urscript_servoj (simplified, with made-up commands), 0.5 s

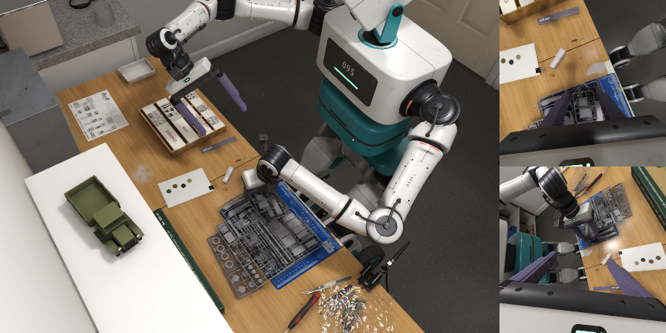R joints 97 35 -86 71 -48 97 -21, 469 -115 247, -37 51 -78, 78 -29 -56, 128. L joints 60 27 -66 100 -104 88 -33, 428 25 43, -6 -32 -95, -99 16 0, 65. Torso joints 289. Base. Camera 856 643 1127, -33 -52 -79, -86 51 2
right: servoj([1.6992, 0.6146, -1.5066, 1.2319, -0.8313, 1.6973, -0.3728])
right: rq_move(0)
left: servoj([1.0480, 0.4687, -1.1481, 1.7524, -1.8216, 1.5306, -0.5820])
left: rq_move(126)
set_torso([0.289])
set_base([0.000, 0.000, 0.0000])

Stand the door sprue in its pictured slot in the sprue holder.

right: servoj([1.6984, 0.6148, -1.5067, 1.2343, -0.8316, 1.6954, -0.3719])
left: servoj([1.0467, 0.4700, -1.1477, 1.7558, -1.8246, 1.5295, -0.5720])
left: rq_move(159)
